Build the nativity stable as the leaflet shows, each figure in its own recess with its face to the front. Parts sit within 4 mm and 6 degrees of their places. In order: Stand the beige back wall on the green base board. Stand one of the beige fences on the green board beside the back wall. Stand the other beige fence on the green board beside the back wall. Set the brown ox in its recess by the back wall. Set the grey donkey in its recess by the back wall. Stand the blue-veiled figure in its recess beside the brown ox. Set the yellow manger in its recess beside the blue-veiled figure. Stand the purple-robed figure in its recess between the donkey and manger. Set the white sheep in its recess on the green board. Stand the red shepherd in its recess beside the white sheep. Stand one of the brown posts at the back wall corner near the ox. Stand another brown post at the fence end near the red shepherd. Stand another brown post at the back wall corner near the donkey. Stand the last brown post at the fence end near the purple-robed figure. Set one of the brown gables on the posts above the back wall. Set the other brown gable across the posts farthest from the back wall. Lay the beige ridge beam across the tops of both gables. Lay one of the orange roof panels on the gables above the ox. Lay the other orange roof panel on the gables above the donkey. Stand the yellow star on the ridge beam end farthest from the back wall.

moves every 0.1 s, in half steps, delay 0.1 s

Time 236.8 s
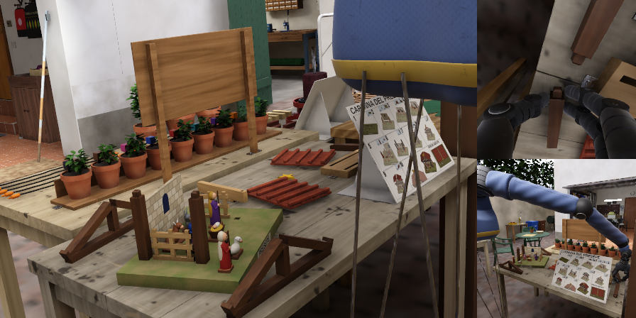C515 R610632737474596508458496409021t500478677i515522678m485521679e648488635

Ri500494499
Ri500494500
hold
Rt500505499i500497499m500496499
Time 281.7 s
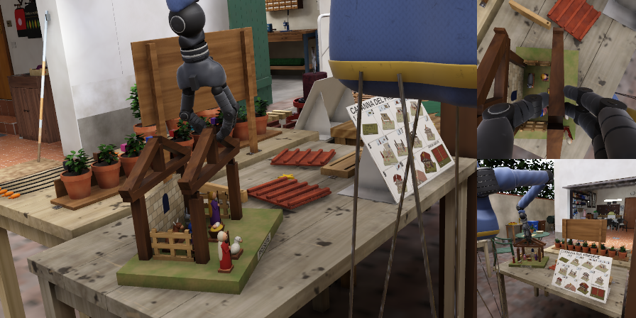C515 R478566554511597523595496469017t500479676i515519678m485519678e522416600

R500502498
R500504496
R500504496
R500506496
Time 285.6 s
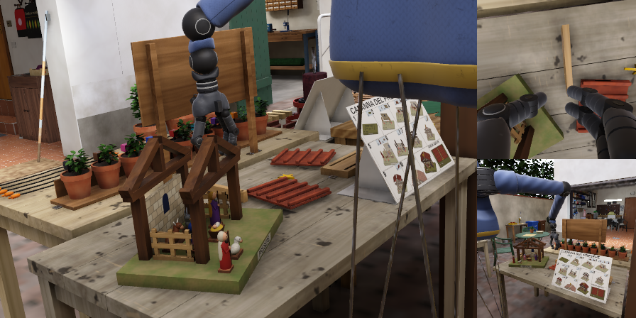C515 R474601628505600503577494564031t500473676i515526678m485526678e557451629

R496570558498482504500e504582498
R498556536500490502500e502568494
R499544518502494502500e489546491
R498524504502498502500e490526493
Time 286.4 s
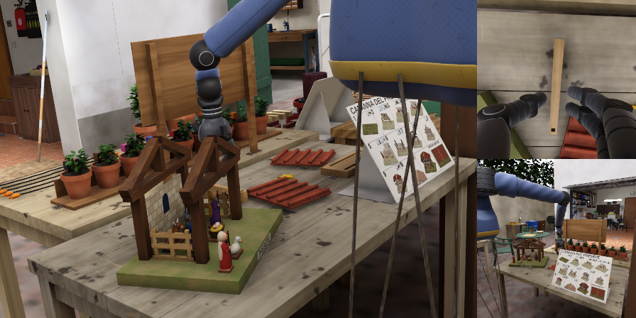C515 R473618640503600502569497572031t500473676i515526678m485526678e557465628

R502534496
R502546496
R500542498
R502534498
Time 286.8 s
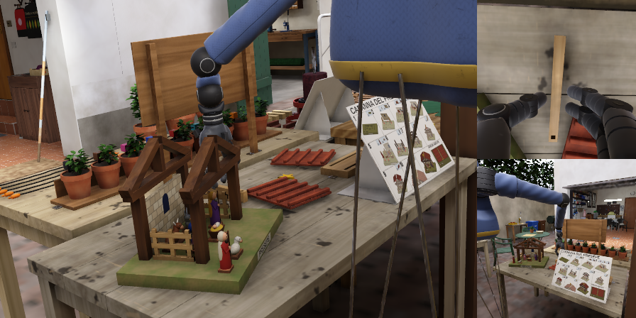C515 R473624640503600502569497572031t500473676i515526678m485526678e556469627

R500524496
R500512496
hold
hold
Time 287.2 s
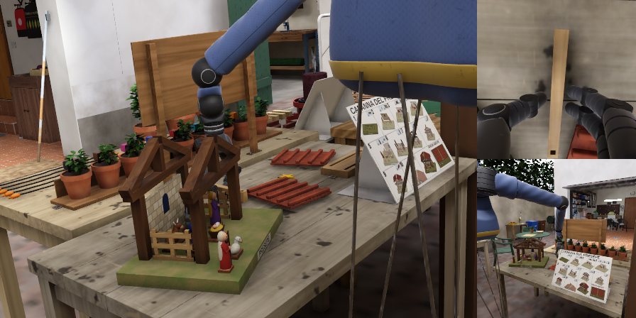C515 R473630640503600502569497572031t500473676i515526678m485526678e554474626

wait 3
R502496498
hold
hold
R500496498
hold
hold
Rt500504500i500495500m500494499
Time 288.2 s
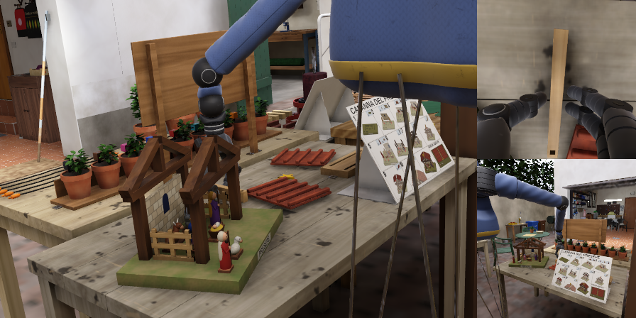C515 R473630640503600502569497572031t500473676i515526678m485526678e555474626

hold
Rm500495500
Rt500504500i500495500m500496500
Ri500495500m500496500
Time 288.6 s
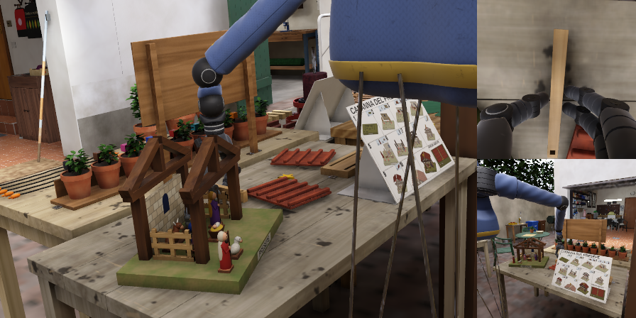C515 R473630640503600502569497572020t500477676i515521678m485520678e555474626

Rt500504500i500495500m500495500
Rt500504500i500495500m500496500
Rt500499500i500499500m500499500
Rt500510496i500492497m500492497
R500498498t500522490i500483493m500483493
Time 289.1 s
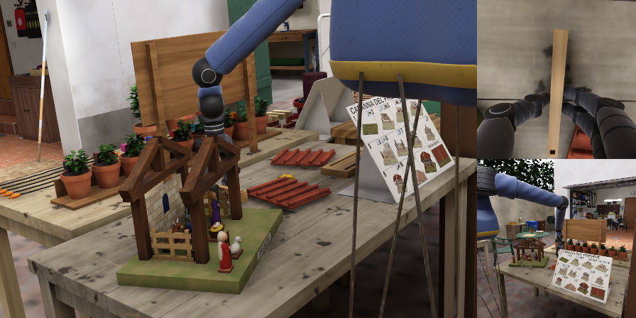C515 R473630640503600502569497572015t500479677i515517678m485517678e555474626

Rt500530485i500477489m500477489
hold
R500490498i500477489m500476489
R500480498t500528486
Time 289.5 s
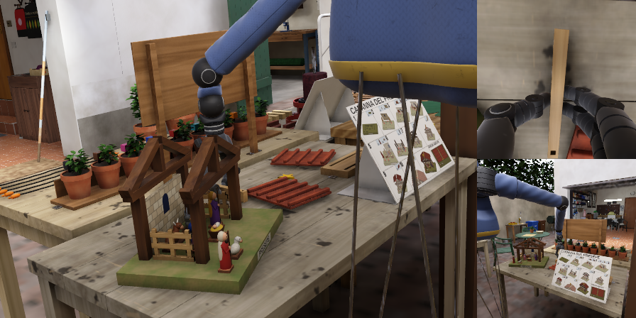C515 R473630640503600502569497572011t500482675i515516678m485516678e554474626

R500470498
R502466496
R502472496
R500484498
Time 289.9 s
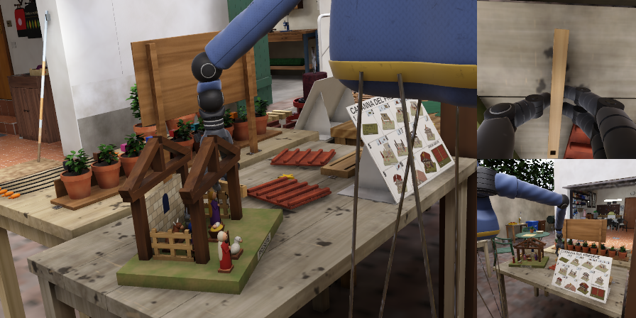C515 R473625640503600502569497572011t500482675i515516677m485516678e556469627

hold
hold
hold
R499470488
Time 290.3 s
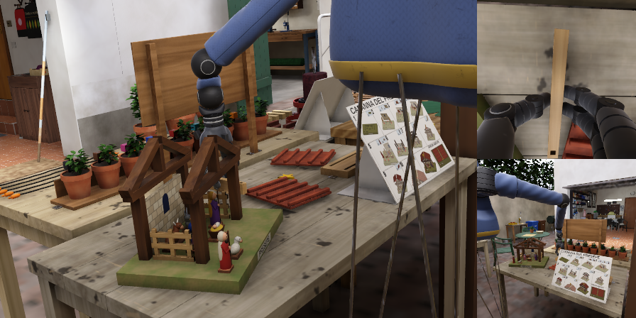C515 R473624640503600502569497572011t500482675i515516677m485516678e556469627

R499442478
R494412464500498500500
R493400450500494498500
R490386442500494498500
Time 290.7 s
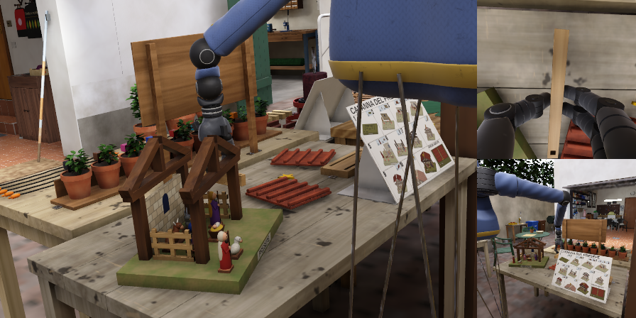C515 R473614636502600502569497573011t500482675i515516677m485516678e558462629

R490382439500494498500
R488382437500492498500
R488384431500490498500e496426496
R487390421498486498500e489426491
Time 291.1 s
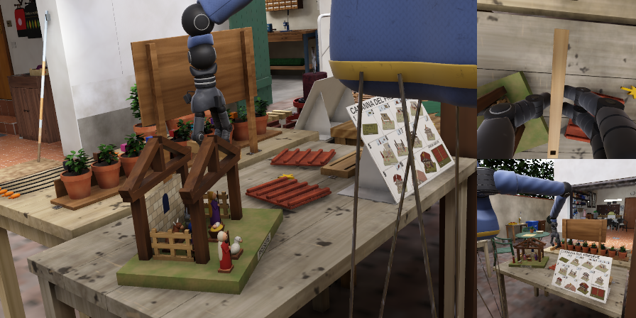C515 R471591624502600503565496576011t500482675i515516677m485516678e560446631

R484400413498482498500
R481418397500482498500
R481434385500482498500
R480448377500480496500
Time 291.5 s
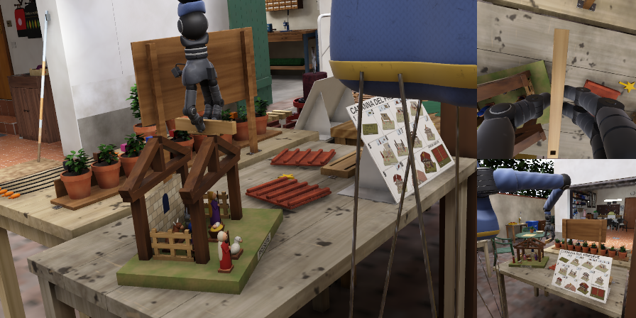C515 R468570607502600504556496583011t500482675i515516677m485516678e558432629

R478450377500480496500
R480450375500478498500
R482448379500478498500e447466461
R483458385500480498500e443474458
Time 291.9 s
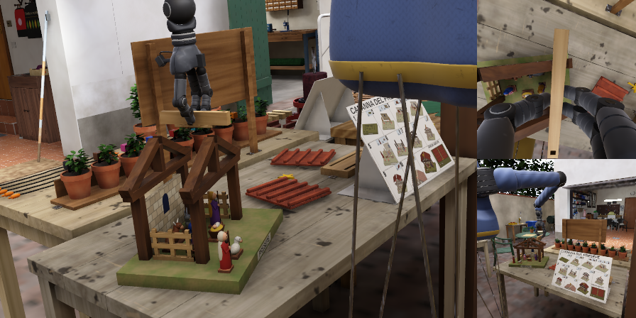C515 R463559579502600505541494591011t500482675i515516677m485516678e544422619

R483474391500484498500e443486458
R484492405498488498500e450504465
R487504423498492498500e456508469
R493518452500496500500e471518482
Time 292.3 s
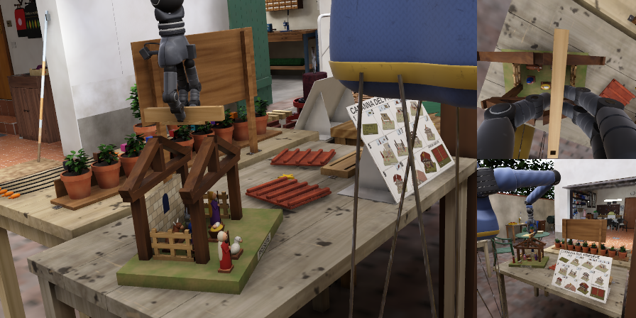C515 R460554560503600506531494595011t500482675i515516677m485516678e535420613

R496524476500498500500e484524493
R499518492
hold
hold
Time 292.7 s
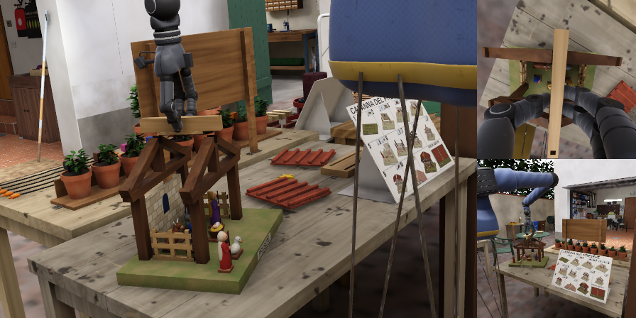C515 R459559554503600505529494595011t500482675i515516677m485516678e531423610

hold
hold
hold
R502500498494500502500
R502502500486500505500
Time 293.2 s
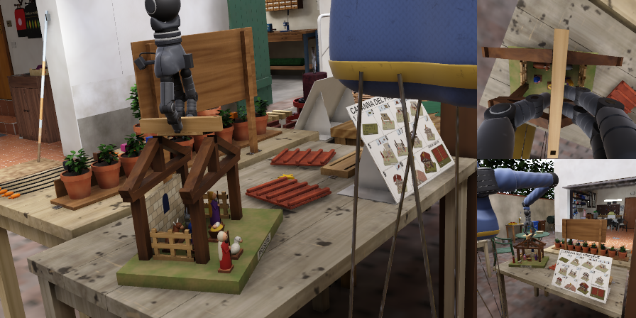C515 R459559554503600505529494595011t500482675i515516677m485516678e531424610

R502502502484500505500
R502502502484500505500
R502502500484500507500
R502504500484500507500
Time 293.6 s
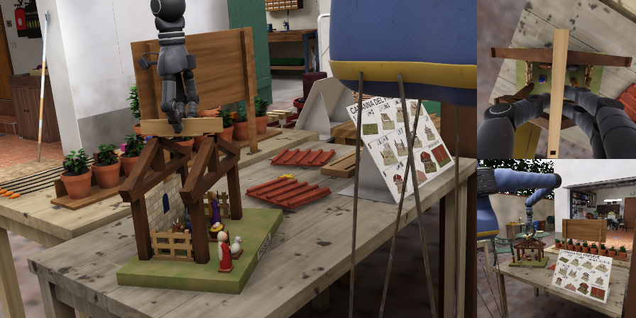C515 R459560554500600495529505595011t500482675i515516677m485516678e538427616

R500504500
R500506498
R500502498
R502500500
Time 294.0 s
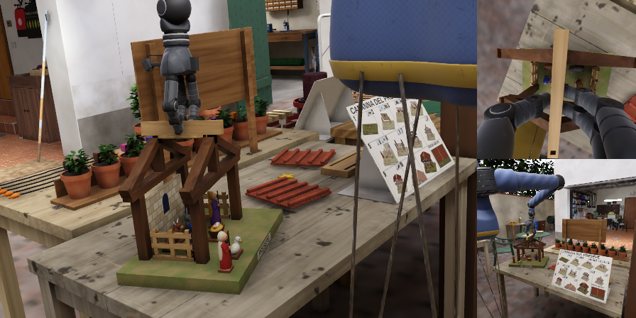C515 R459561555497599488529512595011t500482675i515516677m485516678e543431620

R502500500504500498500
R502502498510500497500
R497504492516500495500
R497506488522500493500
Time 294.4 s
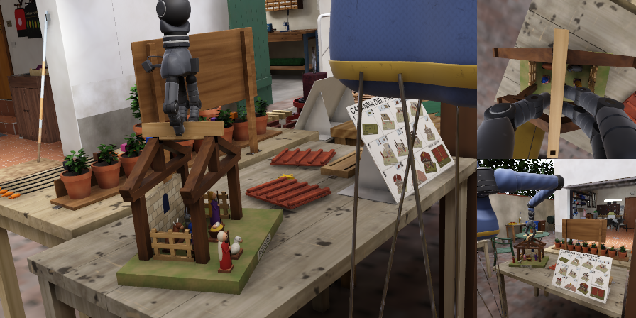C515 R460562555498600491529509595011t500482675i515516677m485516678e542430619

R497508488522500493500
R497510490518500495500
R500512494
R502514496
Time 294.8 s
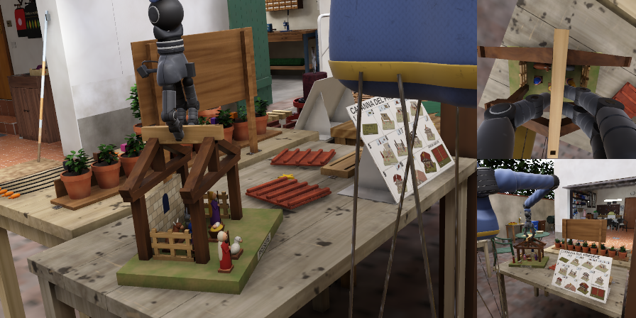C515 R459564554502600505529495595011t500482675i515516677m485516678e531428611

R502508498
hold
hold
hold
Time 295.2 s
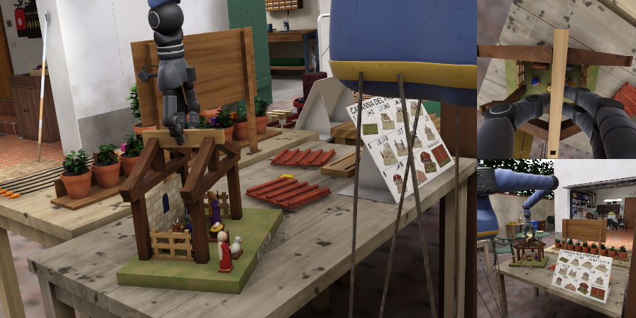C515 R459566554502600506529494595011t500482675i515516677m485516678e530429610

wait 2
Rt500519492i500484494m500484493
Rt500504499i500496499m500496499
Rt500499500i500501500m500501500
Rt500498500i500502500m500502500
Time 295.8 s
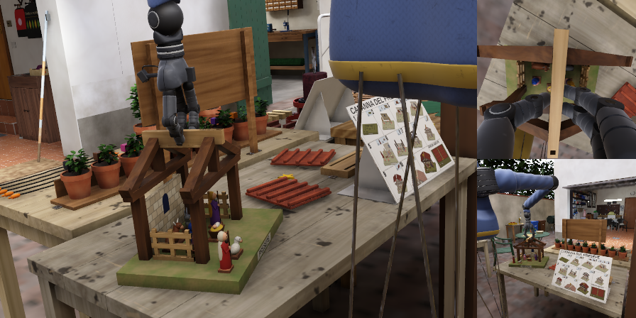C515 R459566554502600506529494595016t500479676i515518678m485518678e530429610

Rt500497500i500503500m500503500
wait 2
Ri500503500m500503500
hold
Rt500499500
hold
Rm500501500
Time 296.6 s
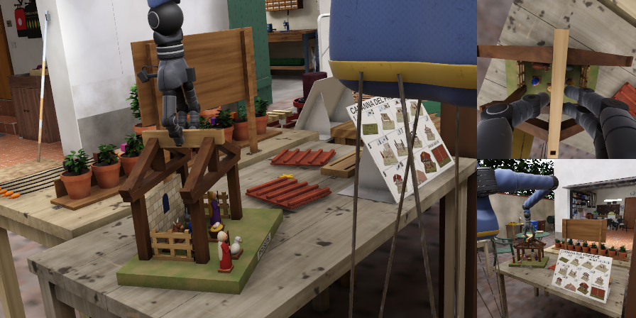C515 R459566554502600506529494595023t500476676i515522678m485522678e530429610

hold
R500490498t500494500i500507500m500507500
R502470500t500485500i500515500m500515500
R509452511500502500500t500478500i500522500m500522500
R522448539500508500500t500475500i500525500m500525500
R536458570500514500500t500474500i500527500m500526500e565468540
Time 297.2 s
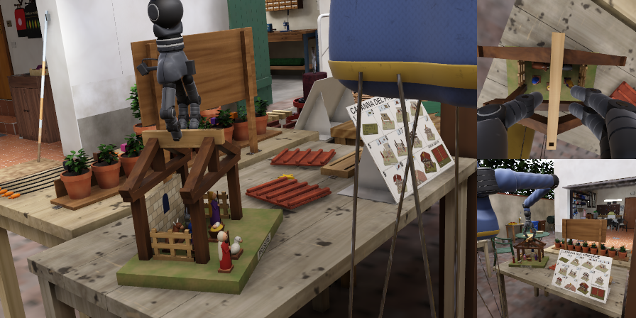C515 R460560556502600506530494595059t500458676i515539678m485540678e535424613

R548468597500518500500t500478500i500523500m500523500
R557480611500522500500
R559490616500526502500
R557502615500530502500
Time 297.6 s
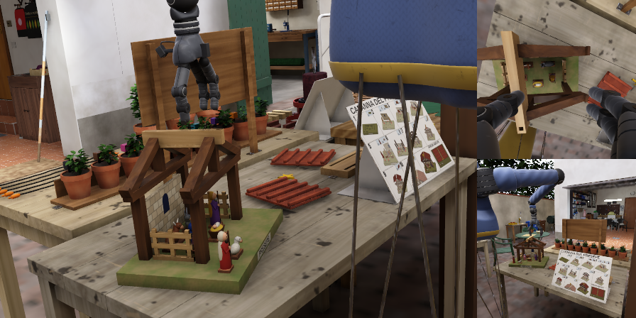C515 R471554577502600505544494590109t500433676i515565679m485565679e555420625

R557516611500534500500e589518546
R555528609500538500500e587524543
R553536607500540502500e580534537
R555542605500540502500e578540533
